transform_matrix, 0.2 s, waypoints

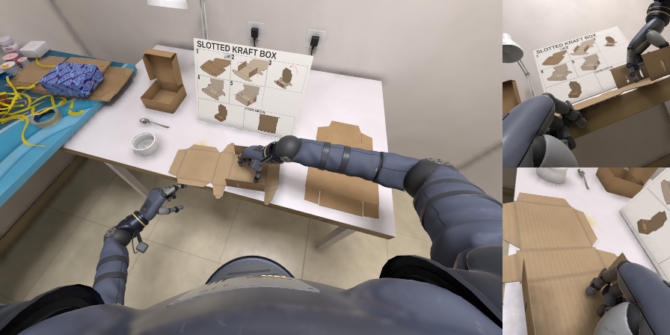R 481 -23 730, -14 20 -97, 81 58 0, 48, tips 16 3 124, 15 88 125, 6 44 75, -10 40 66, -21 39 59. L 425 225 671, 43 -65 -63, -63 28 -72, 48, tips 15 -3 124, 15 -90 125, 6 -44 75, -10 -40 67, -22 -39 60. Base. Head -5 58. Camera 116 -6 1345, 53 -4 -85, -8 -100 0
right matrix: -0.566 0.812 -0.141 0.481 0.788 0.583 0.197 -0.023 0.242 0.001 -0.970 0.730; gripper: 0.048; thumb: 0.016 0.003 0.124; index: 0.015 0.088 0.125; middle: 0.006 0.044 0.075; ring: -0.010 0.040 0.066; little: -0.021 0.039 0.059
left matrix: -0.645 -0.633 0.428 0.425 -0.707 0.282 -0.649 0.225 0.290 -0.721 -0.630 0.671; gripper: 0.048; thumb: 0.015 -0.003 0.124; index: 0.015 -0.090 0.125; middle: 0.006 -0.044 0.075; ring: -0.010 -0.040 0.067; little: -0.022 -0.039 0.060
base: 0.000 0.000 0.000
head: -0.080 1.018

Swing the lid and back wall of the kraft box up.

right matrix: -0.569 0.809 -0.151 0.480 0.787 0.588 0.188 -0.024 0.241 -0.012 -0.970 0.720; gripper: 0.049; thumb: 0.013 0.005 0.124; index: 0.016 0.094 0.124
left matrix: -0.644 -0.635 0.426 0.428 -0.707 0.282 -0.649 0.226 0.292 -0.719 -0.631 0.682; ring: -0.010 -0.039 0.066; little: -0.021 -0.039 0.060
head: -0.079 1.018
